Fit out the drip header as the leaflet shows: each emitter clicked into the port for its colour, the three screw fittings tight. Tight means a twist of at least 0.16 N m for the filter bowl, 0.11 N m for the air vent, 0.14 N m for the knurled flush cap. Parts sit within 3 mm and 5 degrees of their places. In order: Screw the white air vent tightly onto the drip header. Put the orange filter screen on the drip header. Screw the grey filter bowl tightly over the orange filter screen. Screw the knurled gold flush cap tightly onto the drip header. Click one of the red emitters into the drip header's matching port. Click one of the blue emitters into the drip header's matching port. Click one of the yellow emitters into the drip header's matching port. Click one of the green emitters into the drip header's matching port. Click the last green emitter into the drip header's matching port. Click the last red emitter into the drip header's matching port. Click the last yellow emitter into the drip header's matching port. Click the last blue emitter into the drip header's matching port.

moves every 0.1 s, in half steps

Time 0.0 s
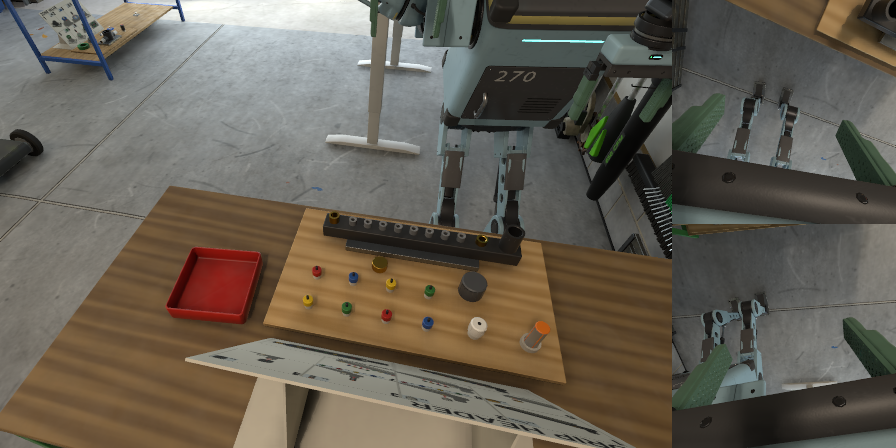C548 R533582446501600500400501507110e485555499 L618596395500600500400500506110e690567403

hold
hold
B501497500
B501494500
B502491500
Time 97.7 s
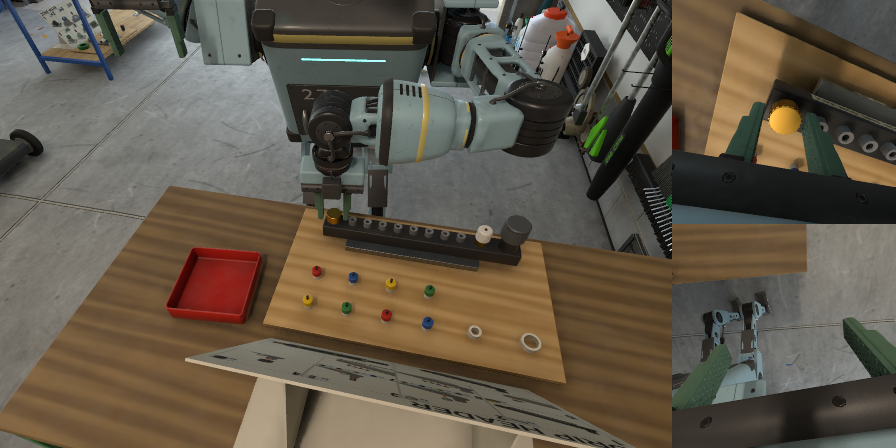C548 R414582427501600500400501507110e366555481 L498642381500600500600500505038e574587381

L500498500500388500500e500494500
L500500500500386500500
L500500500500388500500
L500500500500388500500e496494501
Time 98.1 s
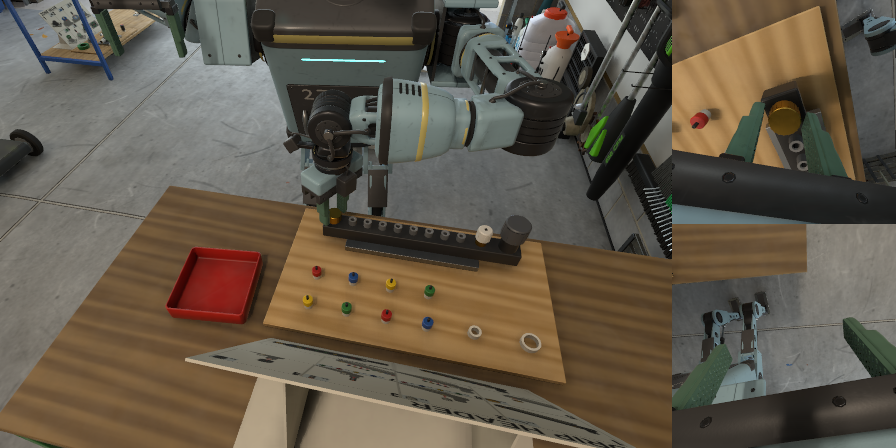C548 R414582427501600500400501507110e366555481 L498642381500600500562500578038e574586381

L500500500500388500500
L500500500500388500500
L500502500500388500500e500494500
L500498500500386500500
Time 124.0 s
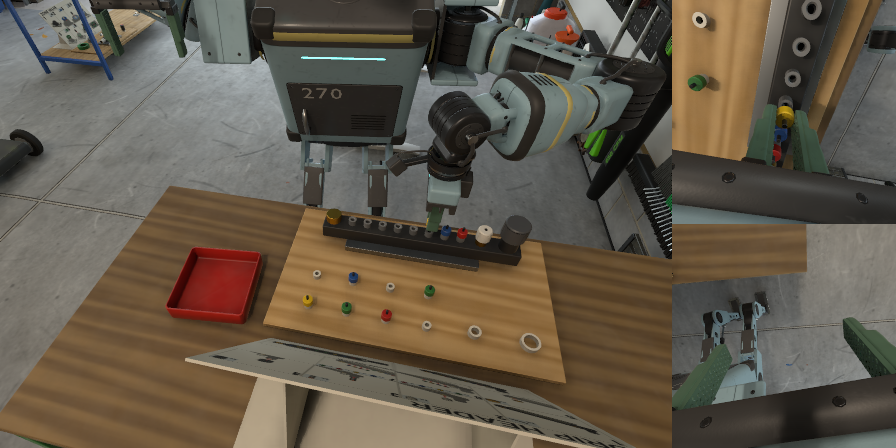C548 R414582427501600500400501507110e366555481 L544637371500600500521500598017e616586396

L501508502
L500512500
L500512500
L500512500
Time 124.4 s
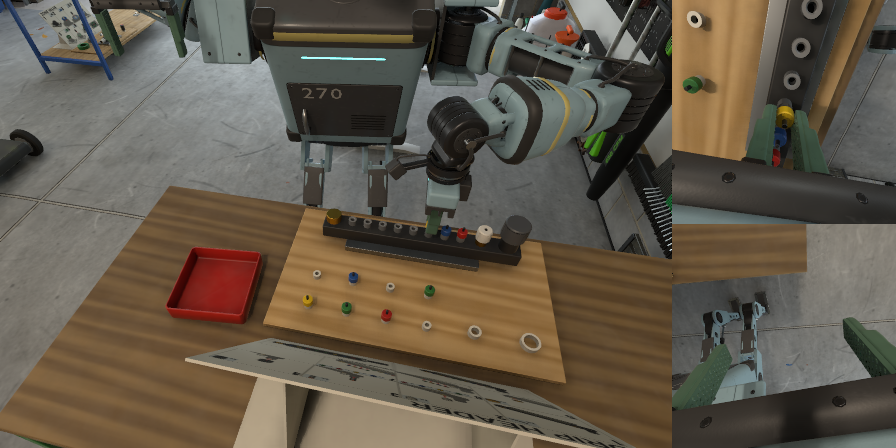C548 R414582427501600500400501507110e366555481 L544639371500600500521500598017e616587396

L500512500
L500510500
L500510500
L500508500
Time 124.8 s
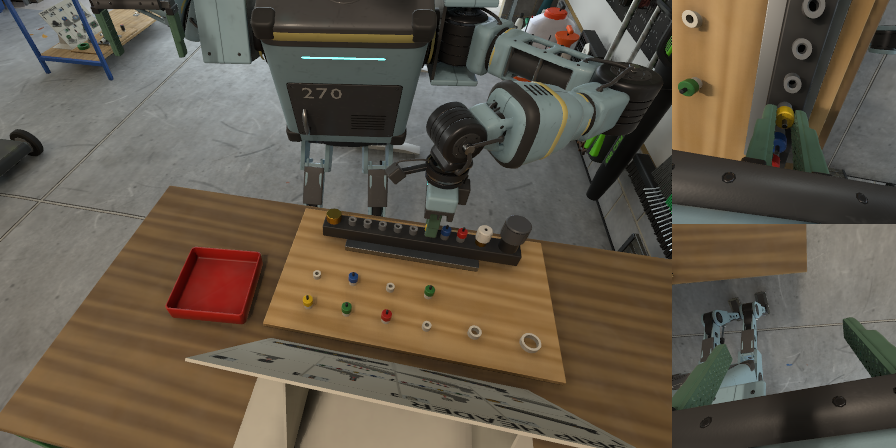C548 R414582428501600500400501507110e366555481 L544642371500600500521500598017e616588396

L500506500
L500508500
hold
L500500500
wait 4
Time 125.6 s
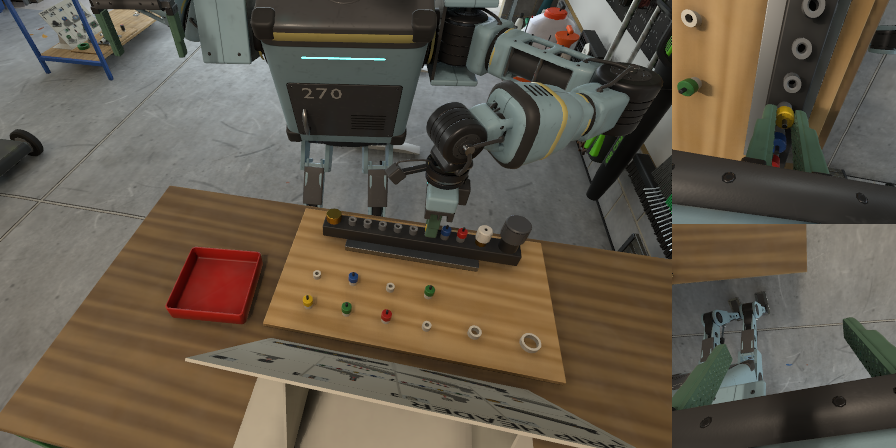C548 R414582427501600500400501507110e366555481 L544642371500600500521500598017e617589396

hold
L500498500
hold
hold
L500496500500500500521
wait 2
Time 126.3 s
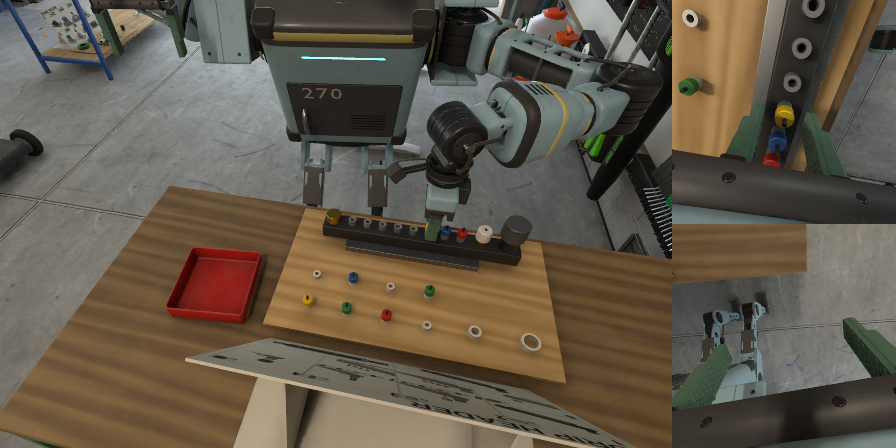C548 R414582428501600500400501507110e366555481 L544641371500600500520500598038e617588396

hold
L500494500
L500480500
L498468497
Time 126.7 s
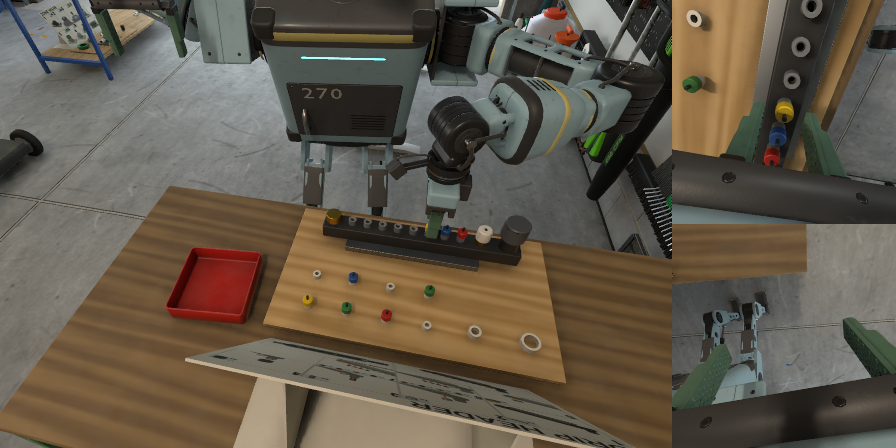C548 R414582427501600500400501507110e366555481 L544638371500600500521500598038e616588396

L498460491
L497468474
L495486448
L493510429
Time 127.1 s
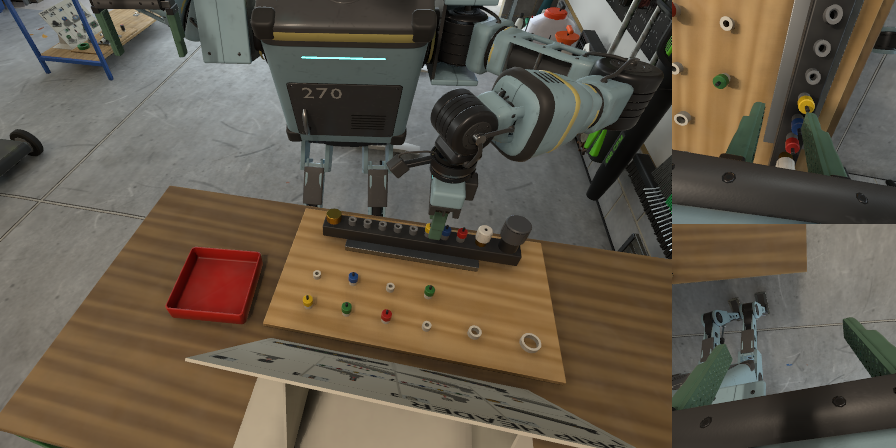C548 R414582428501600500400500507110e366555481 L544633363500600500521500598038e614585395

L493528419e464508477
L493540419
L493548427
L496548447
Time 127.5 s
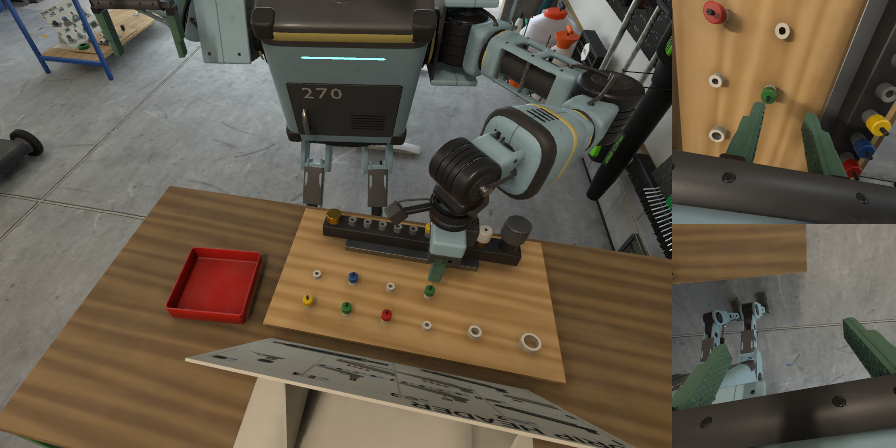C548 R414582427500600500400500507110e366555481 L542642347500600501521499598038e606589390

L495540468
L497526487
L501512494
hold
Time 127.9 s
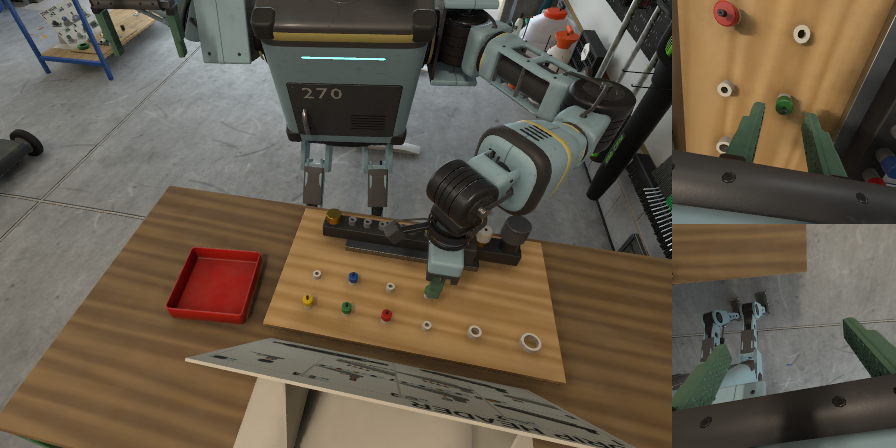C548 R414582428501600500400501507110e366555481 L542646344500600500521500598038e603592389

hold
hold
L498514501
L498528501
L498532501
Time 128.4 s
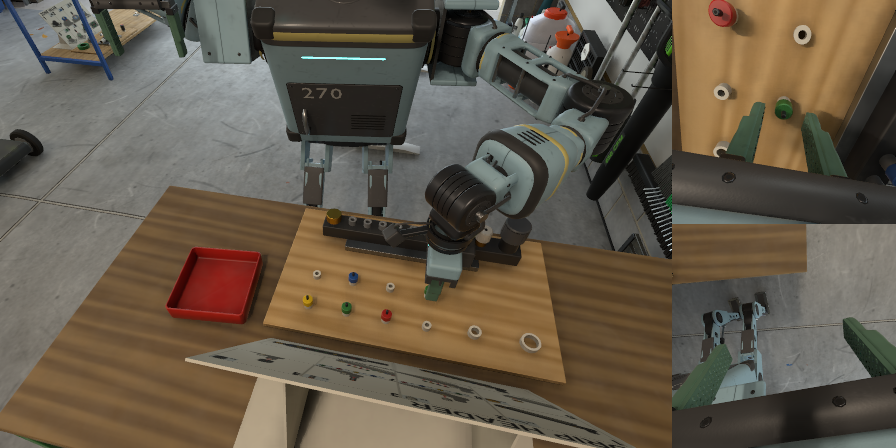C548 R414582428501600500400501507110e366555481 L542650344500600500521500598038e603593389

L500524500
L500514500
hold
hold
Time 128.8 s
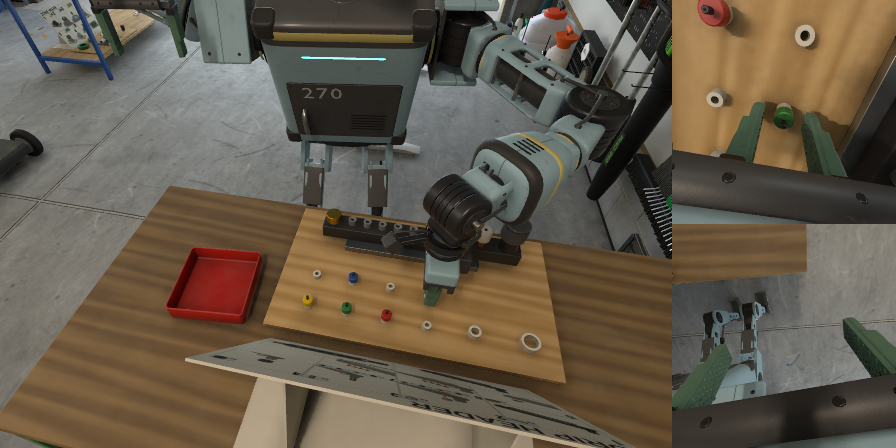C548 R414582427501600500400501507110e366555481 L542653344500600500520500598038e603595389

L500500500500500500462
hold
hold
hold
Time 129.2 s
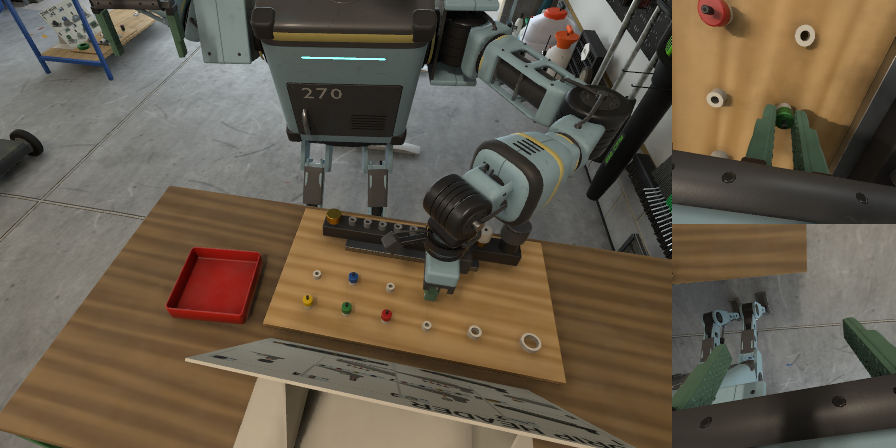C548 R414582427501600500400501507110e366555481 L542653344500600500520500598017e603595389

L500498500
L500486500
L498472504e503480500
L496462521
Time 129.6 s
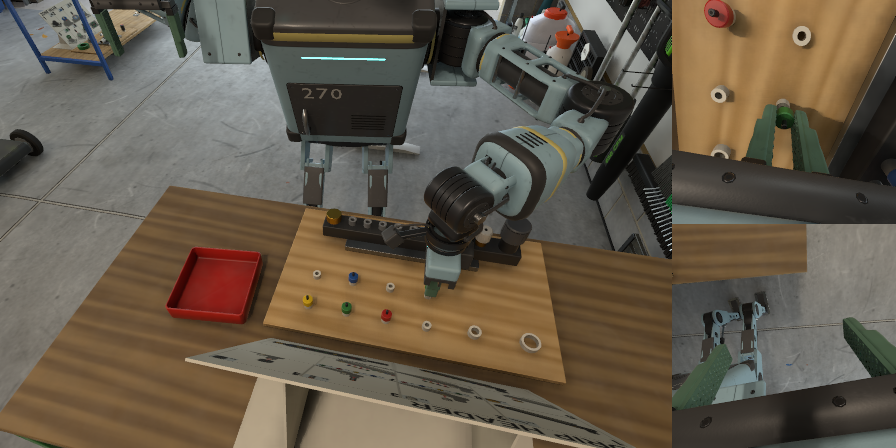C548 R414582427501600501400501507110e366555481 L541649345500600500520500598017e604593389

L493456543
L490450569
L487450587
L485456591e520474512
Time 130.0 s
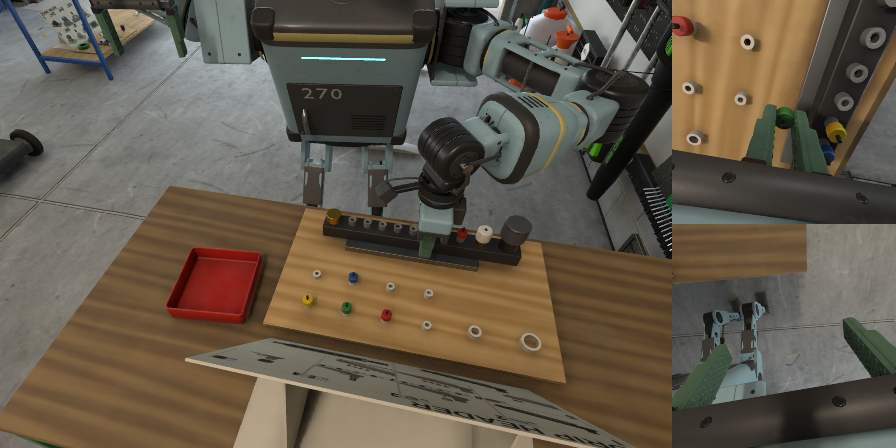C548 R414582428501600500400501507110e366555481 L539638360500600499521501598017e608588391

L487468587
L491490566
L494508541
L496510518
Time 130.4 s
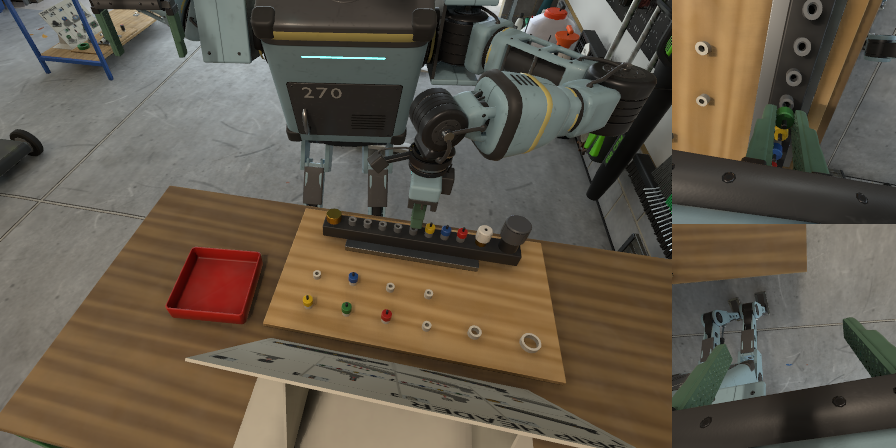C548 R414582428501600501400501507110e366555481 L537637373500600500521500598017e610586393

hold
L500500500501500502500
hold
L500502500
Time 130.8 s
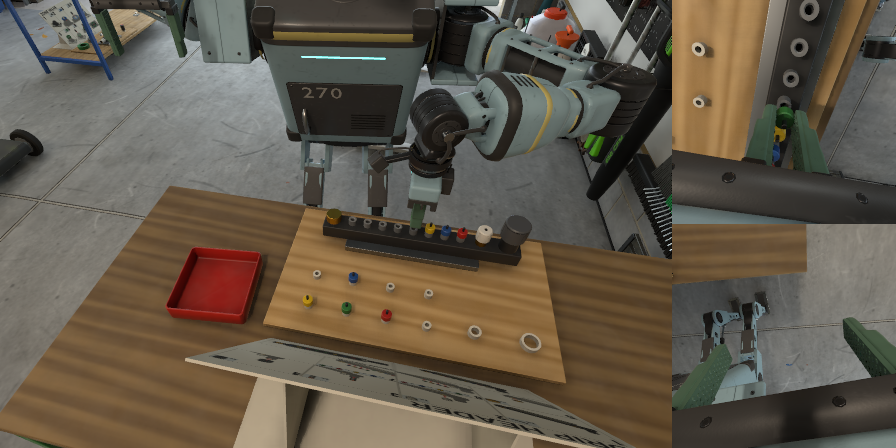C548 R414582427501600500400501507110e366555481 L537637373500600500520500598017e611587393

L502506499
L502510499
L500510500
L500510500
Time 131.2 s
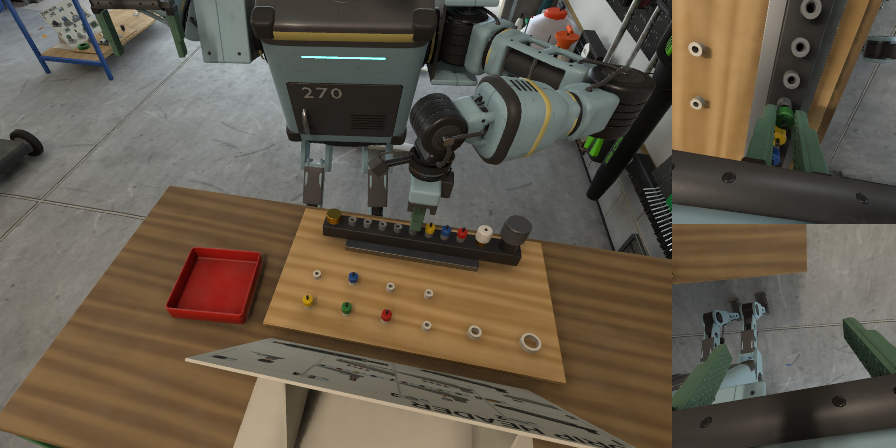C548 R414582427501600500400501507110e366555481 L537639373500600500520500598017e611588393

L500510500
L500512500
L500512500
L500512500
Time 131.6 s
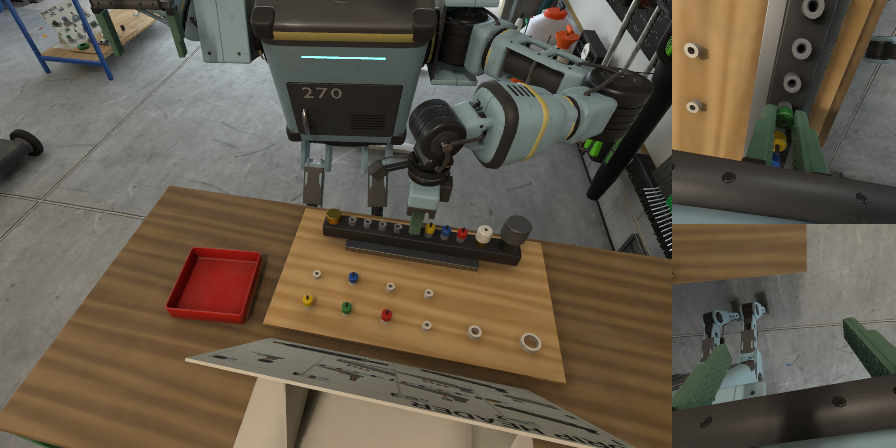C548 R414582427501600500400501507110e366555481 L537641373500600500520500598017e611589393

L500508500
L500506500
hold
L500508500
hold
L500500500
hold
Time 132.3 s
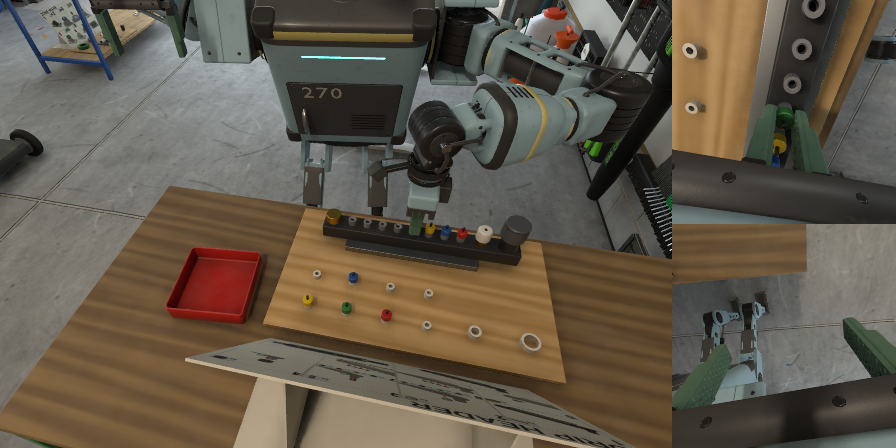C548 R414582427501600501400501507110e366555481 L537642373500600500520500598017e611589393

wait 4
L500498500
hold
hold
L500498500500500500521
hold
L500498500
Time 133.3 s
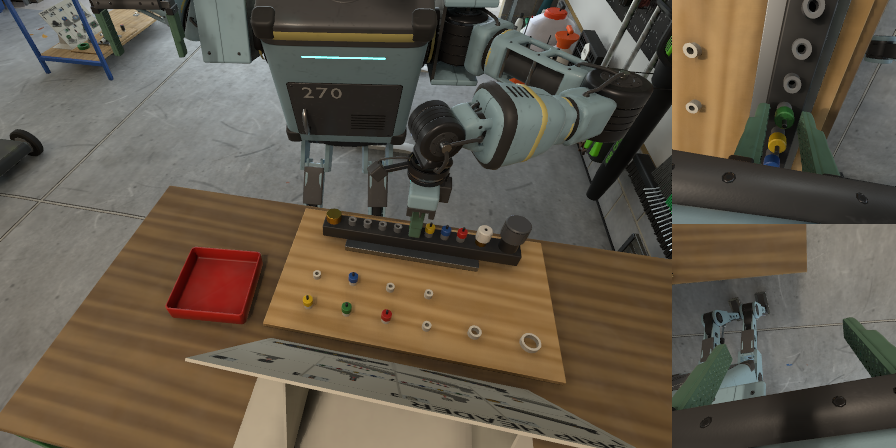C548 R414582427501600500400501507110e366555481 L537641373500600500520500598036e611589393

hold
L500490500
L500474500
L495464494
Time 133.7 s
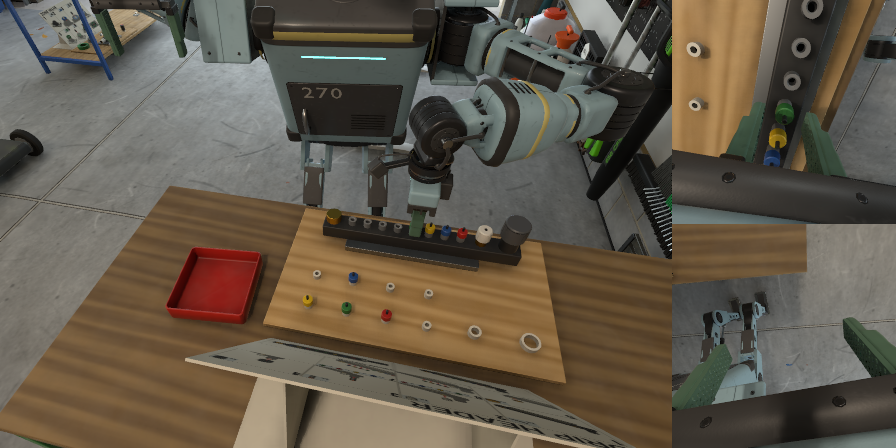C548 R414582427501600500400501507110e366555481 L537639373500600500520500598038e611588393

L486462485
L471470467
L450488443
L436506428
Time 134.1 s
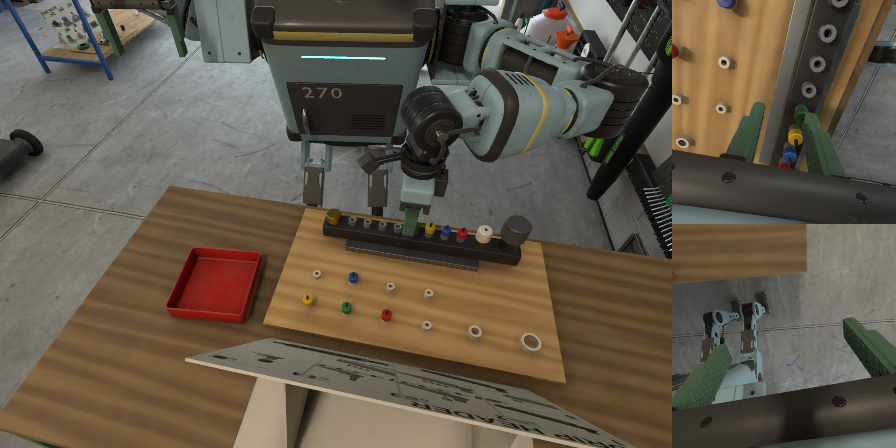C548 R414582428500600500400500507110e366555481 L531633365500600500520500598038e603585389

L432518423e419502467
L432526423e418504473
L432530423
L435536427
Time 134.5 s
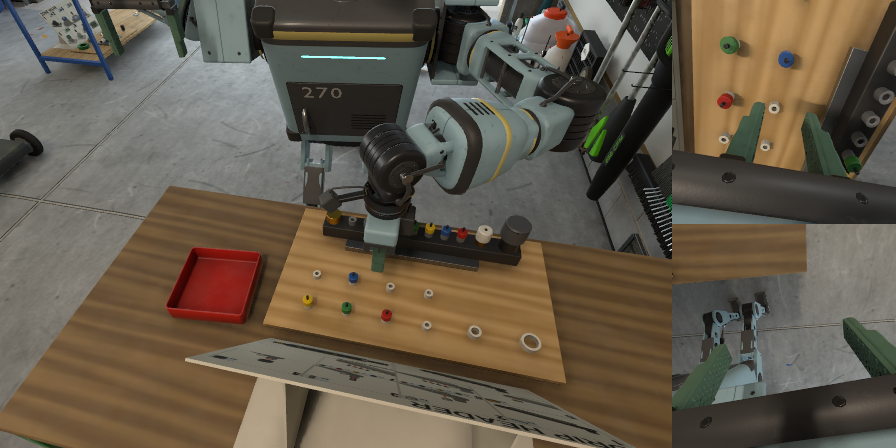C548 R414582428500600500400500507110e366555481 L516637348500600501520499598038e584587382

L437540430497500500500
L448538439
L465534459
L482524476
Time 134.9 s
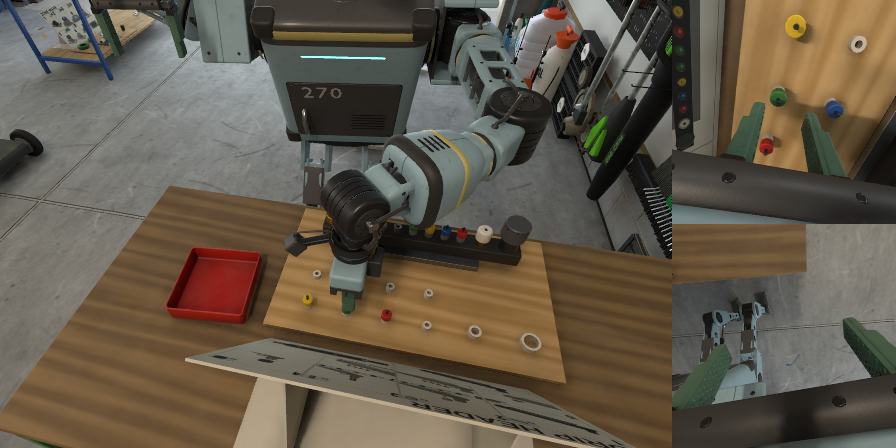C548 R414582427500600500400500507110e366555481 L505645336500600501520499598038e567591380

hold
hold
L500500500
hold
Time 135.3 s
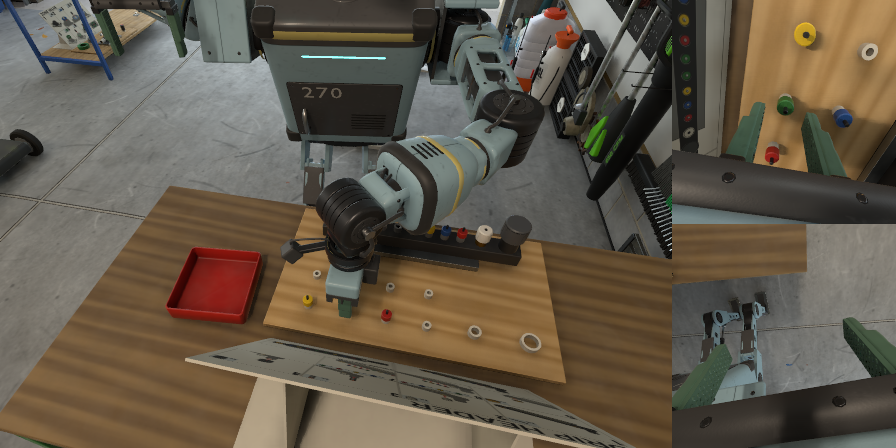C548 R414582428501600500400501507110e366555481 L504647335500600500520500598038e566592380

L500508500
L498520501
L500528503
L501528502
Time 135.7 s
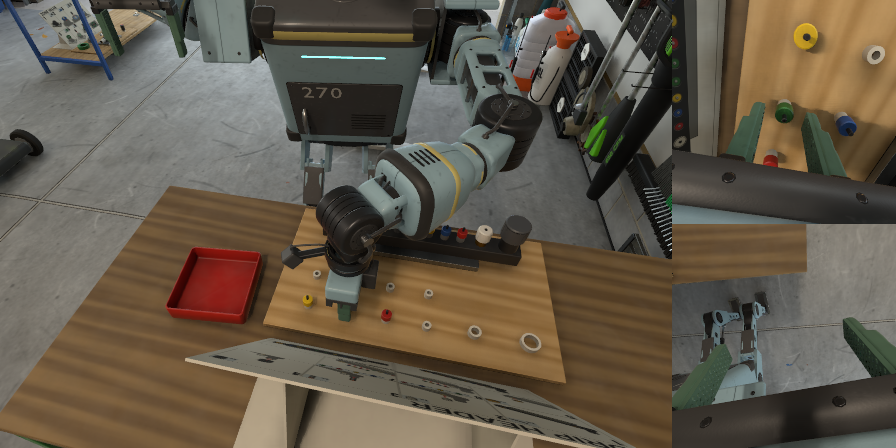C548 R414582427501600500400501507110e366555481 L504651335500600500520500598038e565594381

L500520500
L500508500
hold
L500500500500500500462
hold
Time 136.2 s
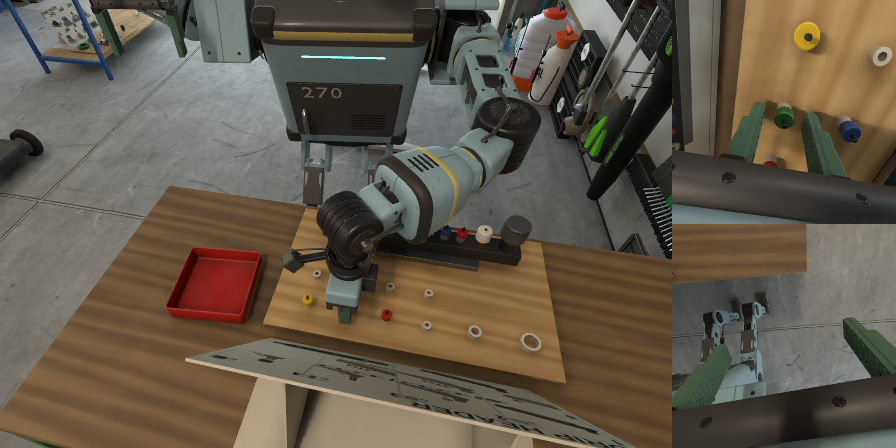C548 R414582428501600500400501507110e366555481 L504653335500600500520500598037e566595381

hold
hold
hold
hold
L500498500
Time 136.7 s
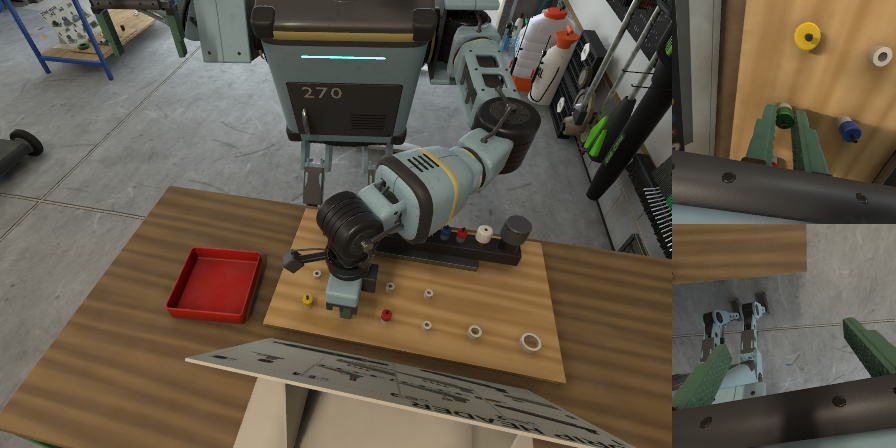C548 R414582427501600500400501507110e366555481 L504653335500600500520500598017e565595381

L500486500
L504472505e509478498
L516466523
L531466547
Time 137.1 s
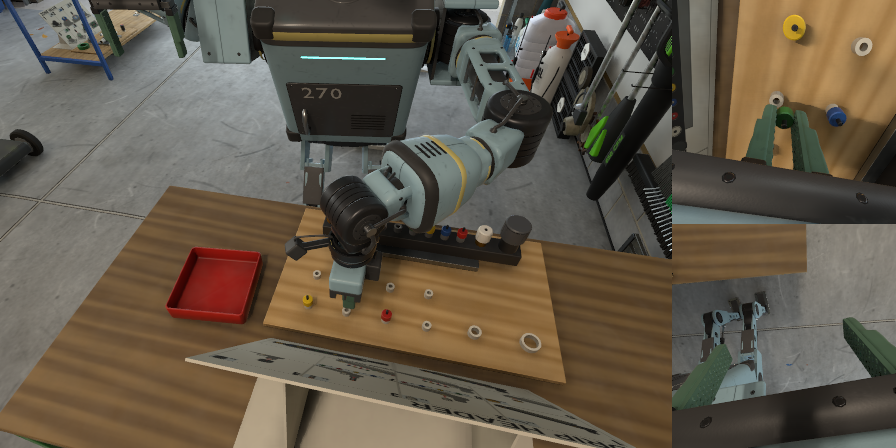C548 R414582427501600500400501507110e366555481 L506647339500600500520500598017e569592380

L545464567
L556464581
L559466588e590482518
L560470590e583482521
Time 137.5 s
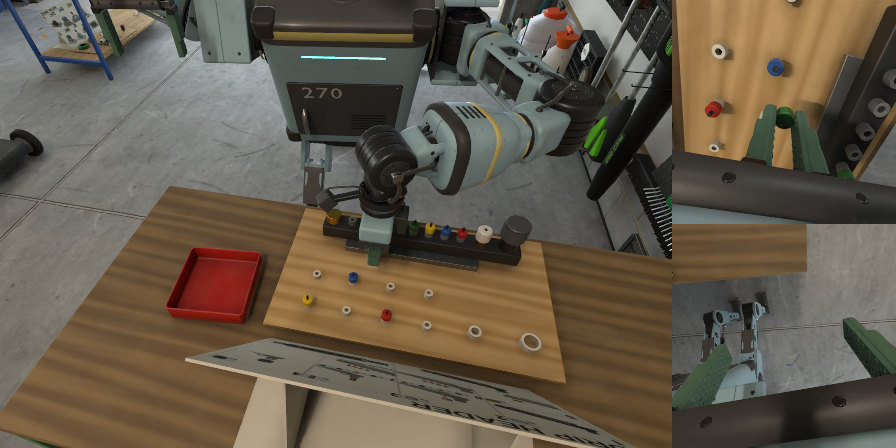C548 R414582427501600500400501507110e366555481 L518639356500600499520501598017e587588383

L560476590e578488525
L557482585e572490527
L543492568503500500500
L529502546
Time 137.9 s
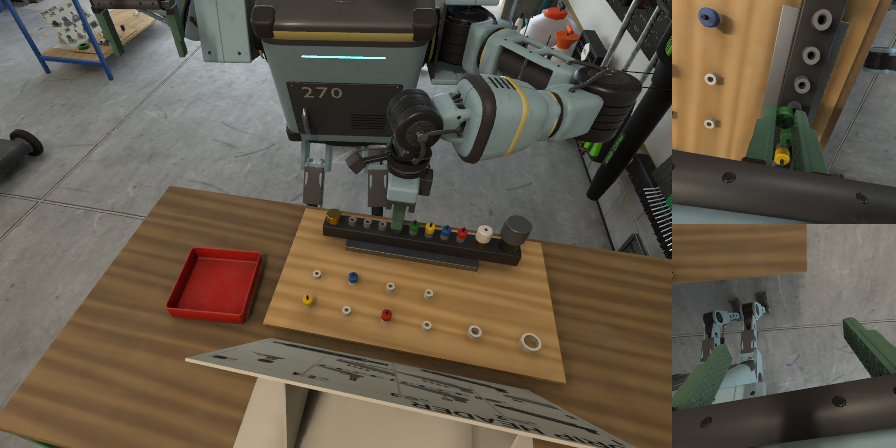C548 R414582428501600500400501507110e366555481 L529637372500600499520501598017e603586388

L514504522
hold
hold
hold
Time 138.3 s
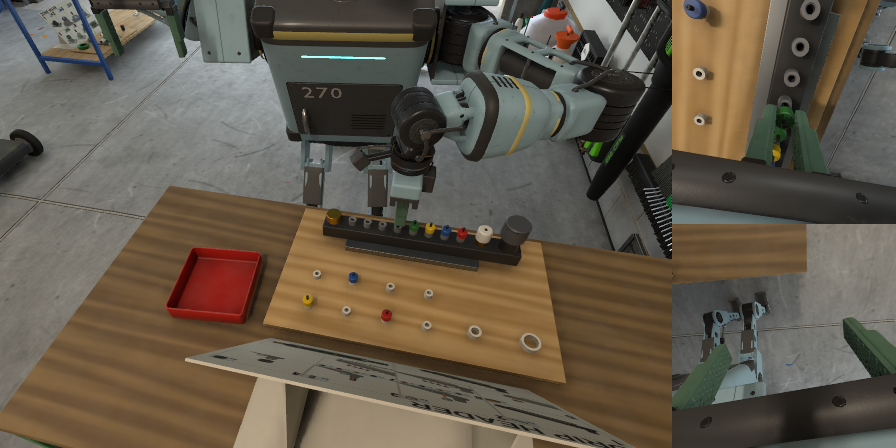C548 R414582427501600500400501507110e366555481 L530637374500600500520500598017e605587389

L500506500
L500510500
L500512500
L500510500
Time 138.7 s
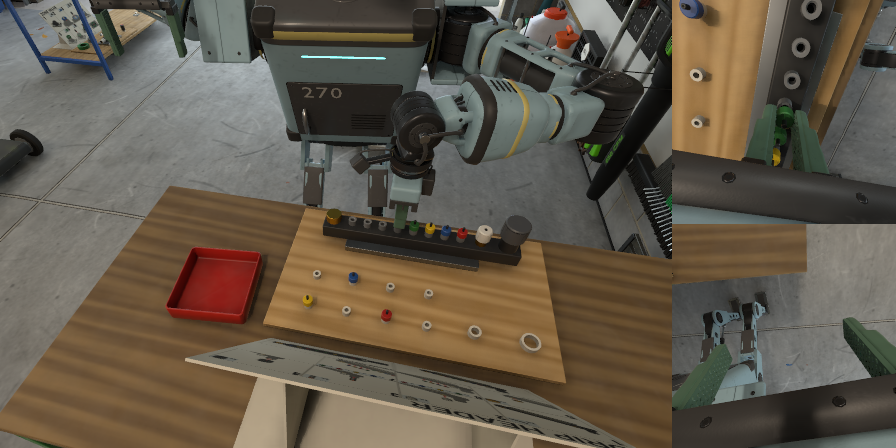C548 R414582427501600500400501507110e366555481 L530639374500600500520500598017e605588389

L500510500
L500512500
L500512500
L500510500
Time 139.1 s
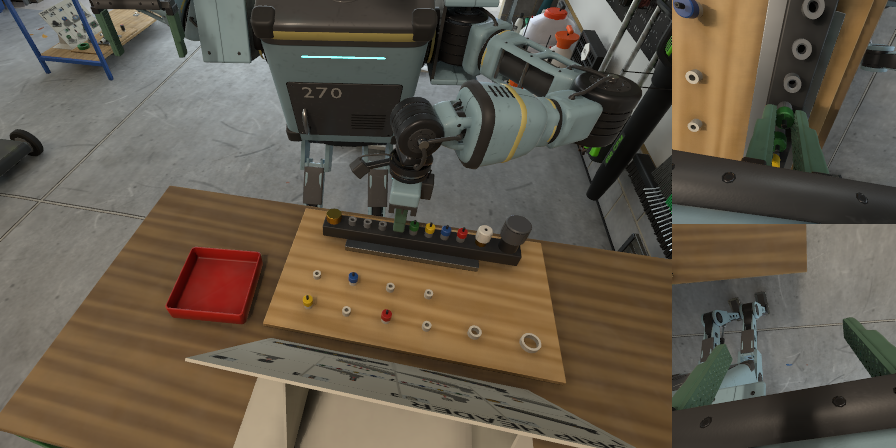C548 R414582427501600500400501507110e366555481 L530641374500600500520500598017e605589389

L500508500
L500506500
L500506500
L500508500
L500500500
hold
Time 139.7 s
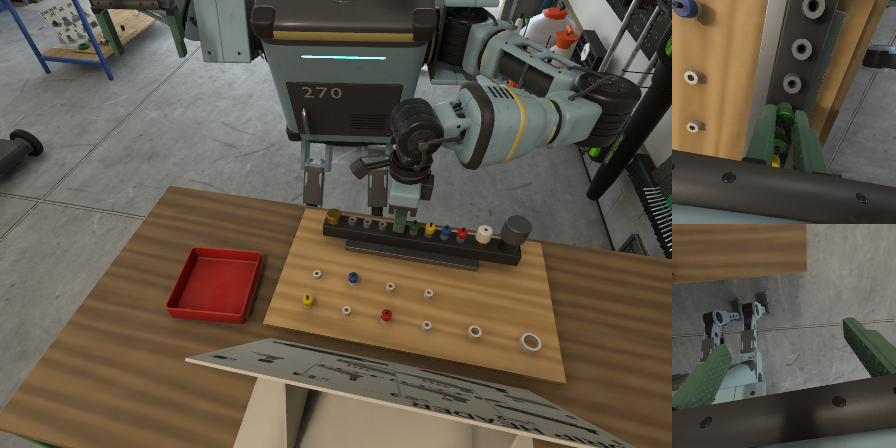C548 R414582427501600500400501507110e366555481 L530642374500600500520500598017e605589389

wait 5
L500498500
hold
hold
L500498500500500500521
hold
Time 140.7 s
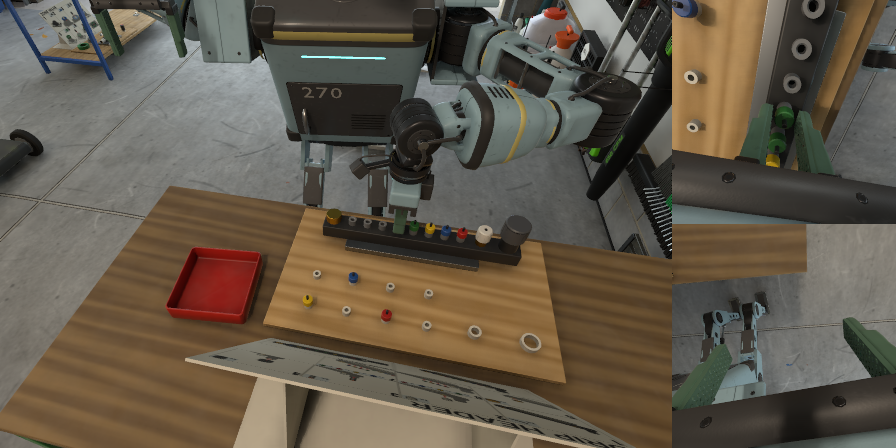C548 R414582427501600500400501507110e366555481 L530641374500600500520500598030e605589389

hold
hold
L500492500
L500478500
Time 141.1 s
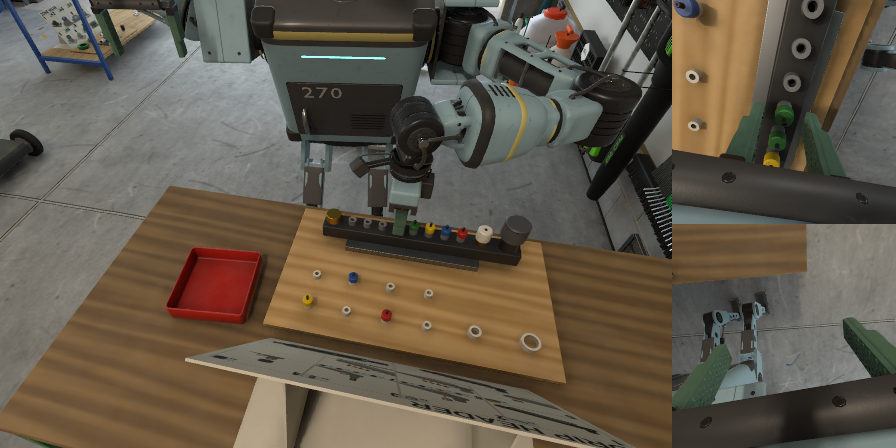C548 R414582427501600500400501507110e366555481 L530640374500600500520500598038e605589389

L499466496
L496460488
L493468468
L488486439
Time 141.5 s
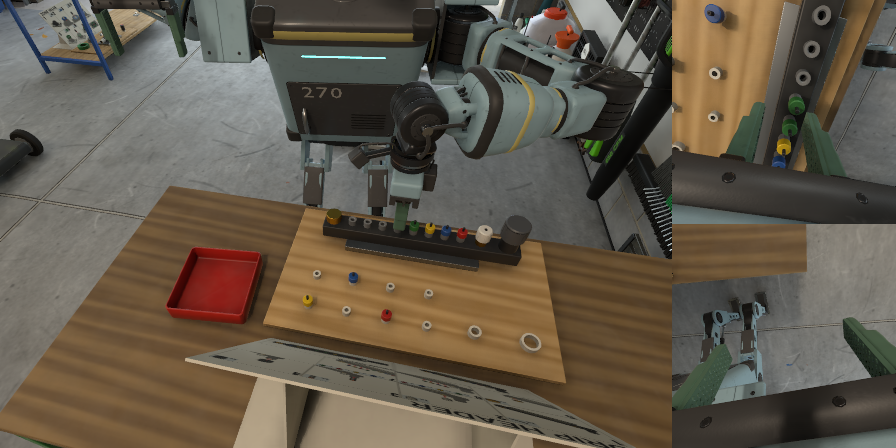C548 R414582428501600500400501507110e366555481 L529633369500600500520500598038e603585389

L484504418
L483518410e455504482
L481528408e454506483
L483532410
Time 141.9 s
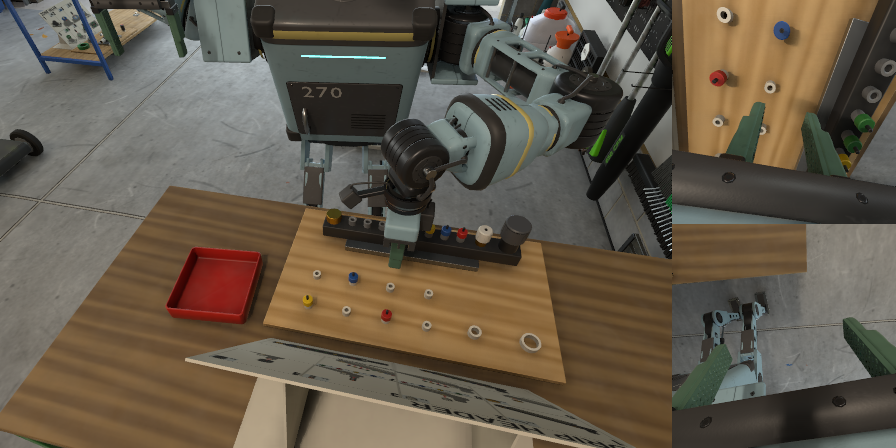C548 R414582427500600500400500507110e366554481 L525637349500600501520499598038e594586385

L482536412497500500500
L483540417
L485540433
L490532455
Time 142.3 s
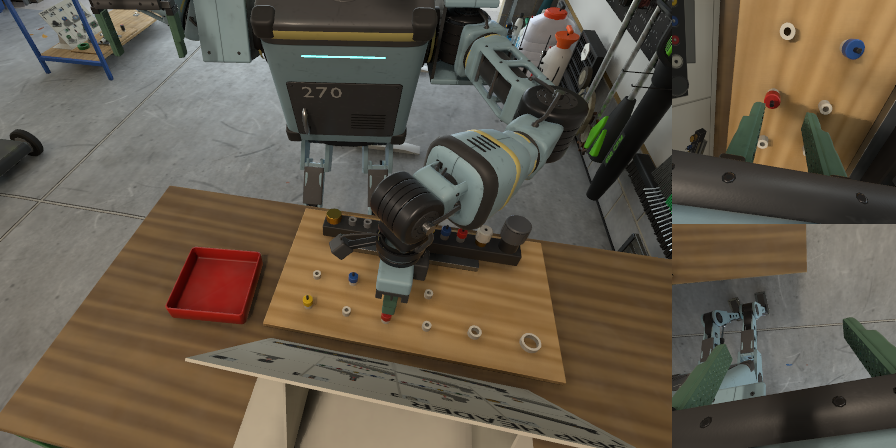C548 R414582427500600500400500507110e366555481 L521645333500600501520499598038e582591382

L496522475
L500510490
hold
hold
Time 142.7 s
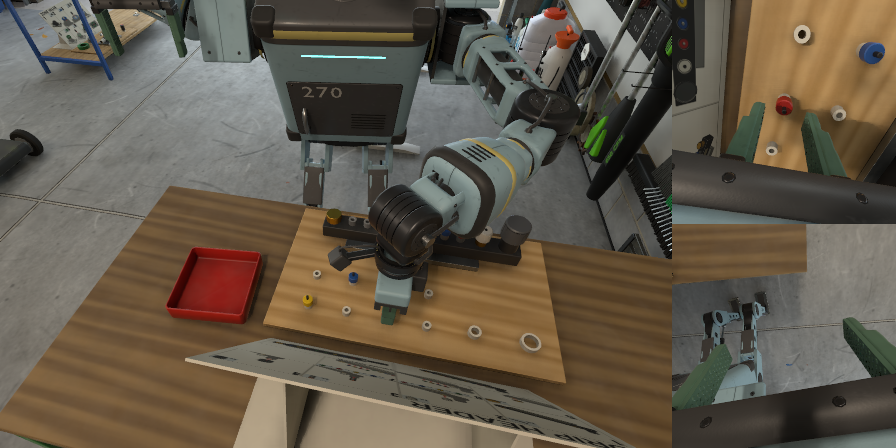C548 R414582428501600500400500507110e366555481 L521646331500600500520500598038e579592381

L500516500
L500528500
L500532500
L500524500
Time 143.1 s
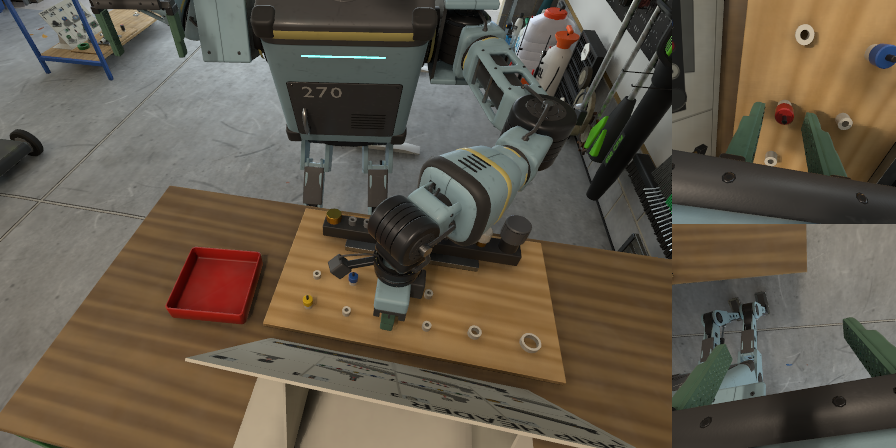C548 R414582427501600500400501507110e366555481 L521652331500600500520500598038e579595381

L500514500
L500504500
hold
L500500500500500500462
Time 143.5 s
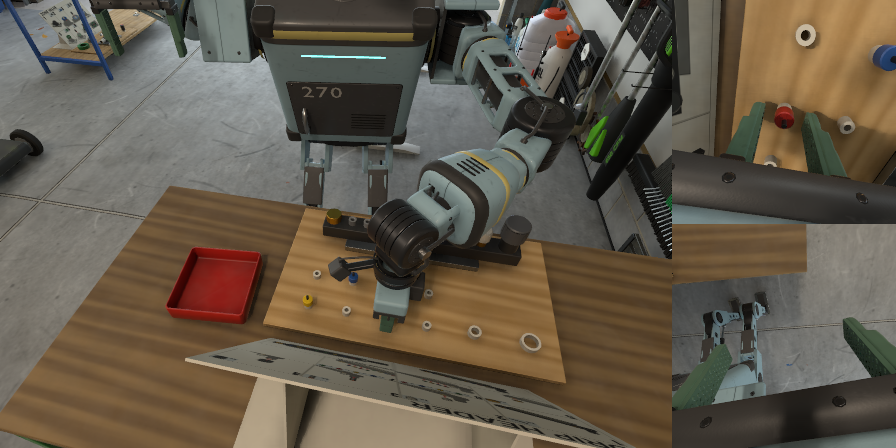C548 R414582427501600500400501507110e366555481 L521653331500600500520500598037e579596382

hold
hold
hold
L500498500
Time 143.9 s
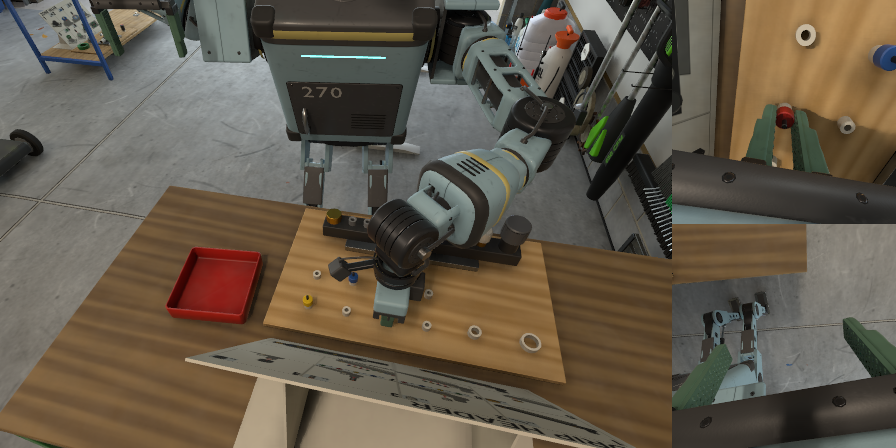C548 R414582427501600500400501507110e366555481 L521653331500600500520500598017e579596382

L500486500e498486497
L498472504
L500466526
L502466552
